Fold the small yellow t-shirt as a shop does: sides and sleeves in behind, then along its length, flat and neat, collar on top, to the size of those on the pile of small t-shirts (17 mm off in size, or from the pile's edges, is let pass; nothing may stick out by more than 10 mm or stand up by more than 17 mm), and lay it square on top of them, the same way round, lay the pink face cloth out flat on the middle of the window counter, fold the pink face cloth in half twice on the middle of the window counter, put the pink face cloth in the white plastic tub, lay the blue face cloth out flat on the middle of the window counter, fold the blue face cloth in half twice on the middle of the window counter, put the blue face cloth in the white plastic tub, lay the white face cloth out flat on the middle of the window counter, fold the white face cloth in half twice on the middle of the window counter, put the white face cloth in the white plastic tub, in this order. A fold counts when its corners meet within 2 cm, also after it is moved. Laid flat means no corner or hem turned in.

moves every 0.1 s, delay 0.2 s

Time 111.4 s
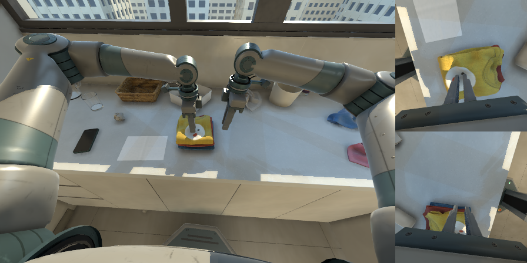C548 R533600349491600501491500400022e617544319 L498609354505600499504501600012e412529340 E506547

L501500526e508503503
L501502520
L501507512
L500512506
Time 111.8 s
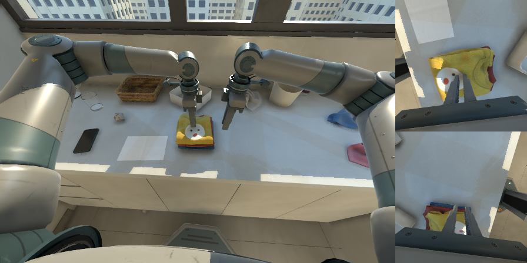C548 R533600349491600501491500400022e617544319 L499609362505600499504501600012e413530340 E506547

L500516502
L500517500
L500513499
hold
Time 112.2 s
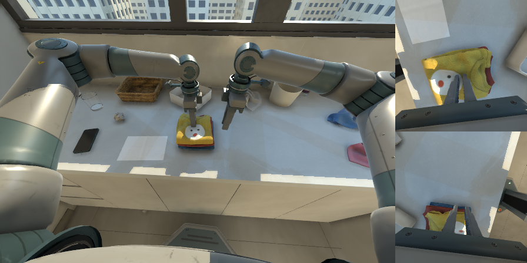C548 R533600349491600501491500400022e617544319 L499613364505600499504501600012e414532341 E506547

hold
hold
hold
L500492499
L500482499
